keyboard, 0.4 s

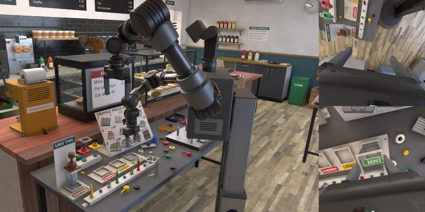R -156 740 1576, 0 100 0, 61 0 80, 61. L -173 292 1109, 0 100 0, 80 0 -59, 110. Base. Camera 856, 1 29 96, 100 -3 0

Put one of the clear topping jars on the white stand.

R> z19
